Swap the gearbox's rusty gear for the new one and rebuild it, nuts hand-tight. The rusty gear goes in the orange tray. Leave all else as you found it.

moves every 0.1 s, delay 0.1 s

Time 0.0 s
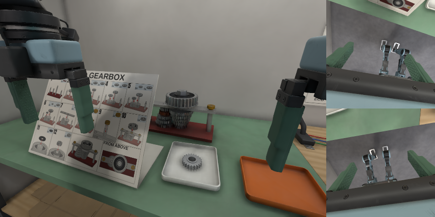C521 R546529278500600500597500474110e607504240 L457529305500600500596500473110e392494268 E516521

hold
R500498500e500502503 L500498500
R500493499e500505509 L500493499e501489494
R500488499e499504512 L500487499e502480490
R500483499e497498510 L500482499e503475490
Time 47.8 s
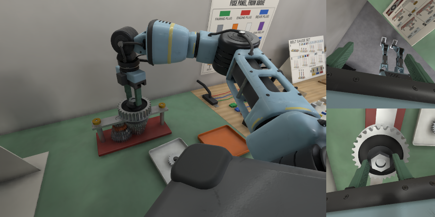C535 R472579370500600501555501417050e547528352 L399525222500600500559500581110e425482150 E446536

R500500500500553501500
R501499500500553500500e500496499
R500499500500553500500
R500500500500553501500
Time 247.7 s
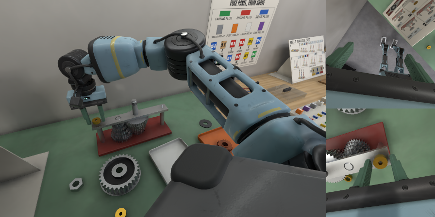C535 R438591355500600501423500436039e515528346 L399525221500600500559500581110e425482150 E446536

R500501500500446499500
R500500500500445499500
R500500500500445500500e500502501
R500500500500445500500
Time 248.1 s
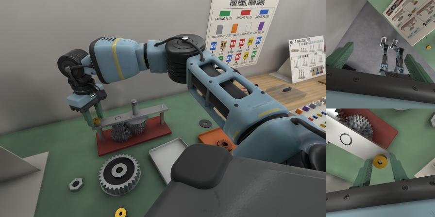C535 R438591355500600501485501401039e515530346 L399525221500600500559500581110e425482150 E446536

R500500500500446500500
R500501500500446499500
R500500500500445499500
R500500500500445500500e500502501
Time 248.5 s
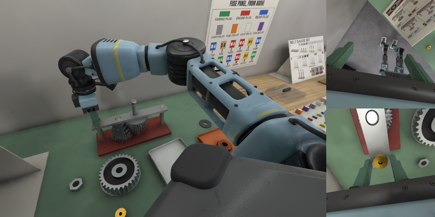C535 R438591355500600501571501429039e515533347 L399525222500600500559500581110e425482150 E446536

R500500500500445500500
R500499500500445499500
R500500500500445499500
R500501500500446499500e500501500
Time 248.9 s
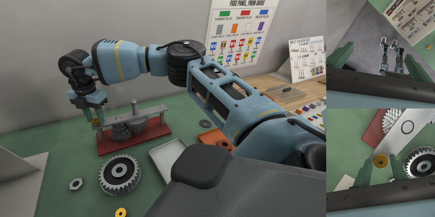C535 R438591355500600501600500494039e515534347 L399525221500600500559500581110e425482150 E446536

R500500500500446500500
R500499500500445500500
R500500500500449499500
R500501500500468499500
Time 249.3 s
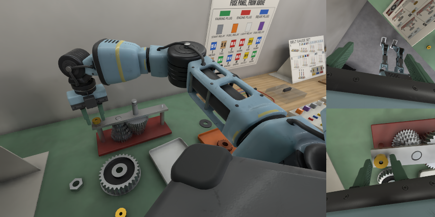C535 R438591355500600501566500575039e516535347 L399525221500600500559500581110e425482150 E446536

R500500500500489500500
R500500500
R500500500500500500461
hold
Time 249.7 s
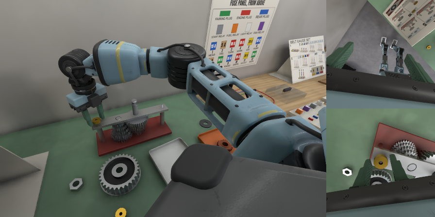C535 R438591355499600501558500582039e516535347 L399525221500600500559500581110e425482150 E446536

hold
hold
R500500499500504500500
R500500499500523500500
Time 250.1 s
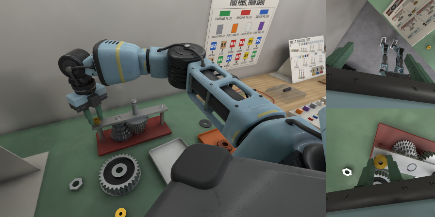C535 R438591355500600501560500580027e516535347 L399525221500600500559500581110e425482149 E446536

R500500499500544500500e499496499
R500500499500553501500
R500500499500554501500
R499500499500554501500e499496499
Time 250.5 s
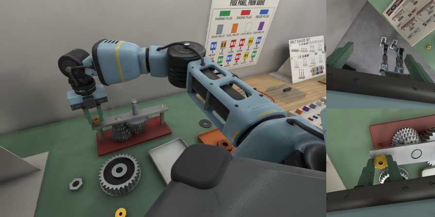C535 R438591355500600501596500529027e516534347 L399525221500600500559500581110e425482149 E446536

R499500499500555501500
R499500499500555501500
R499500499500555501500
R499500499500554502500e502495500
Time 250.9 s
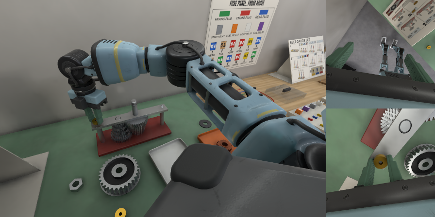C535 R438591355501600501580500440027e515533346 L399525222500600500559500581110e425482150 E446536

R499500499501554502500
R499500499501555501500
R499500499500555501500
R499500499500555502500e500493499
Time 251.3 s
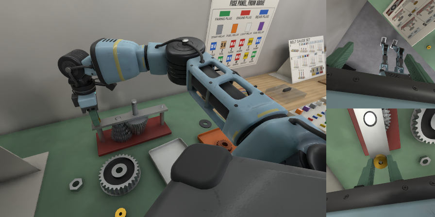C535 R438591355500600500510500401027e515531346 L399525221500600500559500581110e425482149 E446536

R499500500501555501500
R499500500501555501500
R499500500501555501500
R499500500501555501500
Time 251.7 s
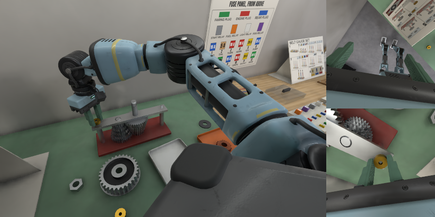C535 R438592355500600501441500419027e515530346 L399526222500600500559500581110e424483150 E446536

R499500500501555501500
R499500500500554501500e500492499
R499500500500555501500
R499500500500555501500
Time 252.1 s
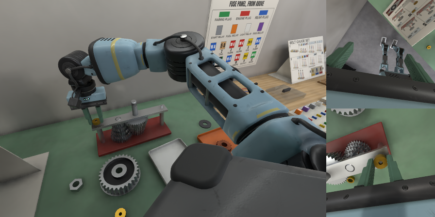C535 R438591355500600501400500499027e514527345 L399525221500600500559500581110e425482150 E446536

R499500500500555501500
R499500500500555501500
R499500500501554502500
R499500500501554502500e501490497
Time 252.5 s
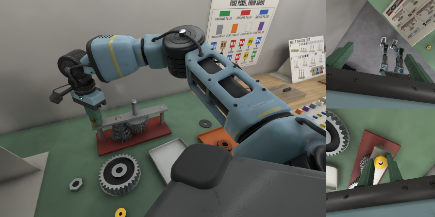C535 R438591355500600501432500573027e514525344 L399525221500600500559500581110e425482150 E446536

R499500500500551501500
R500500500500532501500
hold
hold
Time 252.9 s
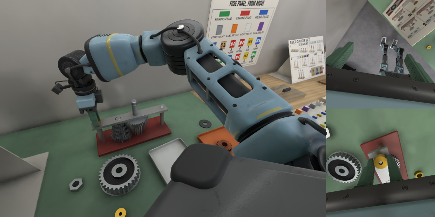C535 R438592355500600501474499597027e514523343 L399525222500600500559500581110e425482150 E446536

hold
R499500500500500500512
hold
R500500500
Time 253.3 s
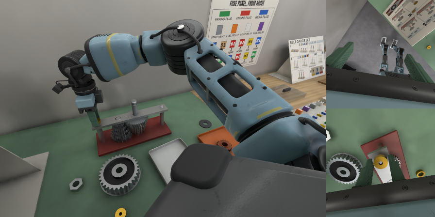C535 R438592355500600500475500597039e513523343 L399525222500600500559500581110e425482150 E446536

hold
R500500500501488500500
R500500500501466500500
R500500500500450500500
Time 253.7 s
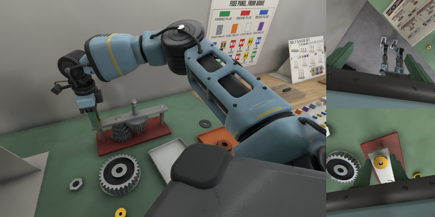C535 R438591355500600501452499588039e514524344 L399525222500600500559500581110e425482150 E446536

R500500500500446499500
R500501500500446499500
R500500500500445499500
R500500500500445500500
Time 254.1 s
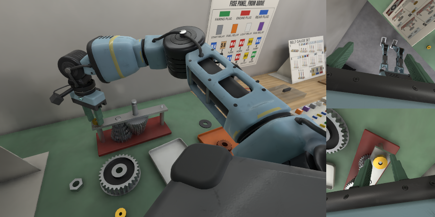C535 R438592355500600501403500524039e514527345 L399525222500600500559500581110e425482150 E446536

R500500500500445500500e501504502
R501501500500445499500
R500500500500446499500
R500500500500446500500
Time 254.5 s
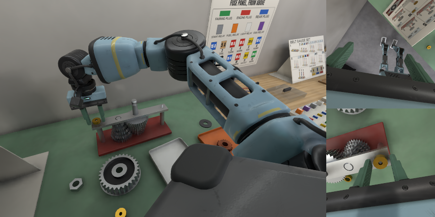C535 R438591355500600501417500445039e515529345 L399525221500600500559500581110e425482150 E446536

R500500500500445500500e501502501
R500500500500445499500
R500500500501446499500
R500501500500445500500
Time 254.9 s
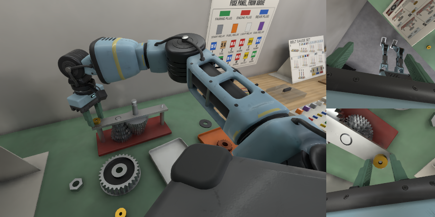C535 R438591355500600501485501401039e515530346 L399525221500600500559500581110e425482150 E446536

R500500500500445500500
R500500500500445499500
R500500500500445499500e498502500
R500500500500445499500
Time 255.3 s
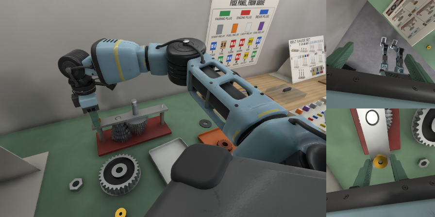C535 R438591355500600501563501422039e515532346 L399525221500600500559500581110e425482150 E446536

R500500500500446500500
R500501500500446500500
R500500500500445499500e500501500
R500500500500445499500
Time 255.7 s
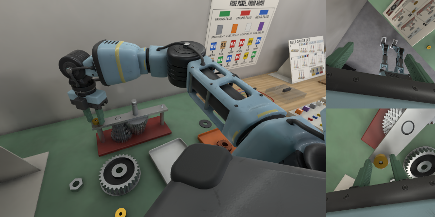C535 R438591355499600501600501494039e516534347 L399525221500600500559500581110e425482149 E446536

R500499500500446499500
R500500500500446499500
R500501500500445499500
R500500500500457500500
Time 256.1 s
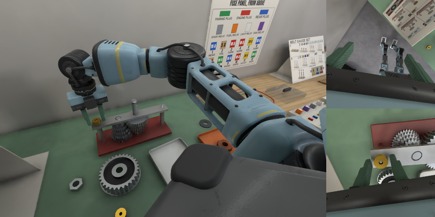C535 R438591355500600501571500570039e516535347 L399525221500600500559500581110e425482150 E446536

R500500500500480500500
hold
hold
R500500500500500500461
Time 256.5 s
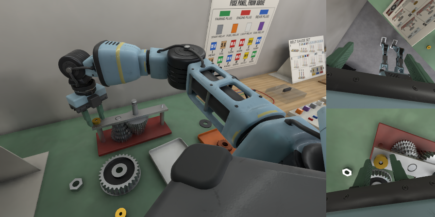C535 R438591355500600501558500582038e516536347 L399525221500600500559500581110e425482150 E446536

hold
hold
hold
R500500499500513500500e499495499
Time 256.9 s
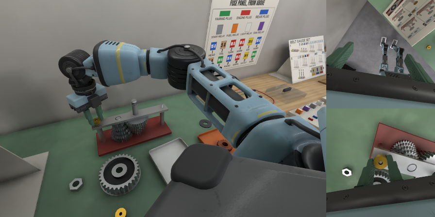C535 R438591355500600501560500580027e516536347 L399525221500600500559500581110e425482150 E446536

R500500500500535500500
R500500499500549501500
R499500499500554501500
R499500499500555501500
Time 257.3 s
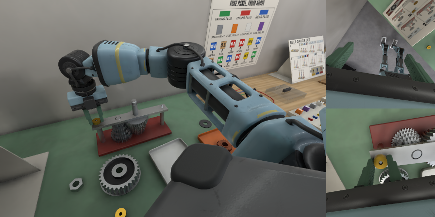C535 R438591355500600501598500519027e515534347 L399525221500600500559500581110e425482149 E446536

R499500499500555501500e500495499
R499500499500555501500
R499500499500554502500
R499500499500554502500
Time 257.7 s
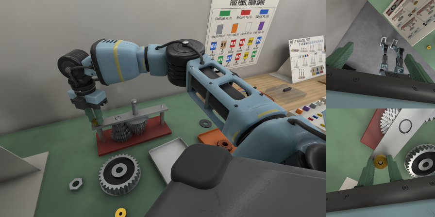C535 R438591355500600501581500441027e515533346 L399525221500600500559500581110e425482149 E446536

R499500499500555502500
R499500499501555502500e500493499
R499500500501555501500
R499500500500555501500
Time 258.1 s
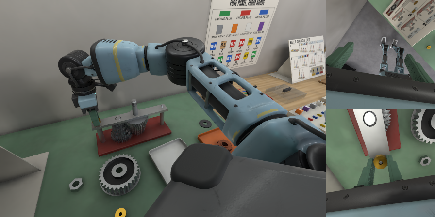C535 R438592355500600500510500401027e515532346 L399526222500600500559500581110e424482150 E446536

R499500500501555501500
R499500500501555501500
R499500500501555502500e500492499
R499500500501555501500
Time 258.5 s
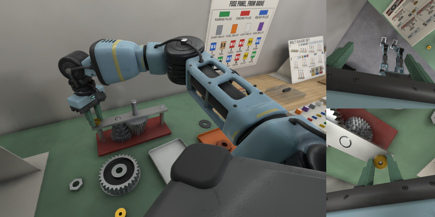C535 R438592355500600500441500419027e515530346 L399525222500600500559500581110e424482150 E446536

R499500500501555501500
R499500500501554501500
R499500500500554501500
R499500500500555501500
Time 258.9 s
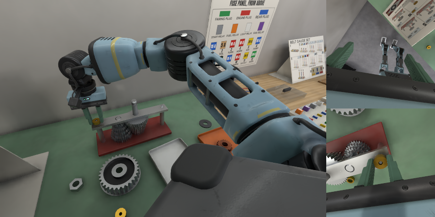C535 R438592355500600501401500489027e515528345 L399525221500600500559500581110e425482150 E446536

R499500500500555501500e499492498
R499500500500555501500
R499500500501555501500
R499500500501555502500
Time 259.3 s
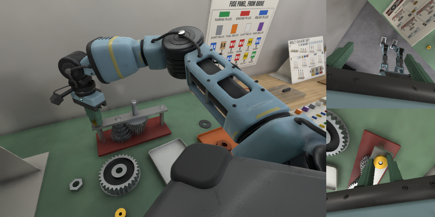C535 R438592355501600501432500573027e513526344 L399526222500600500559500581110e424482150 E446536

R499500500501555502500
R499500500500542501500
R499500500500520501500
hold
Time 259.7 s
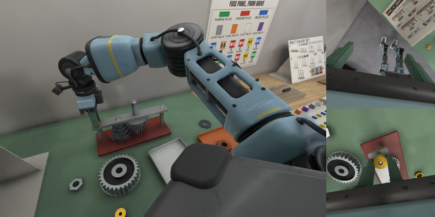C535 R438592355500600500475500597027e513524344 L399526222500600500559500581110e424482150 E446536

hold
R499500500501500501512
hold
hold
